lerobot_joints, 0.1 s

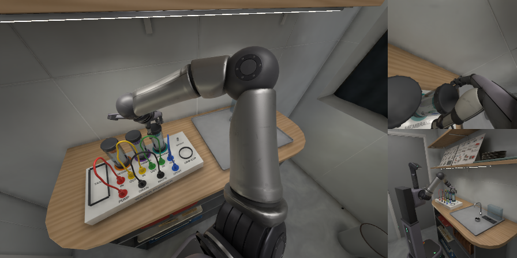R joints 151 29 30 108 -81 -71 108, 504 -197 1032, -1 2 -100, 57 -82 -2, 77, tips 11 -5 104, 21 84 105, 6 85 106, -8 35 51. Torso joints 736. Base. Head -43 45. Camera 111 -57 1411, 52 -48 -70, -68 -74 0
{"j1.pos": 151.2, "j2.pos": 28.8, "j3.pos": 29.8, "j4.pos": 107.6, "j5.pos": -80.5, "j6.pos": -71.5, "j7.pos": 108.2, "grip.pos": 96, "thumb_x.pos": 10.8, "thumb_y.pos": -5.5, "thumb_z.pos": 104.1, "index_x.pos": 21.2, "index_y.pos": 84.0, "index_z.pos": 105.4, "middle_x.pos": 5.9, "middle_y.pos": 84.9, "middle_z.pos": 105.6, "ring_x.pos": -8.4, "ring_y.pos": 34.7, "ring_z.pos": 50.6, "t1.pos": 735.5, "forward.pos": 0.0, "left.pos": 0.0, "turn_left.pos": 0.0, "pan.pos": -42.5, "tilt.pos": 44.7}

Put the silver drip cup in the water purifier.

{"j1.pos": 153.5, "j2.pos": 29.0, "j3.pos": 31.2, "j4.pos": 105.1, "j5.pos": -77.6, "j6.pos": -74.6, "j7.pos": 104.6, "grip.pos": 91, "thumb_x.pos": 12.8, "thumb_y.pos": -3.5, "thumb_z.pos": 104.1, "index_x.pos": 20.7, "index_y.pos": 82.5, "index_z.pos": 105.4, "middle_x.pos": 5.4, "middle_y.pos": 82.4, "middle_z.pos": 105.6, "ring_x.pos": -8.4, "ring_y.pos": 33.9, "ring_z.pos": 54.4, "t1.pos": 735.8, "forward.pos": 0.0, "left.pos": 0.0, "turn_left.pos": 0.0, "pan.pos": -42.5, "tilt.pos": 44.7}
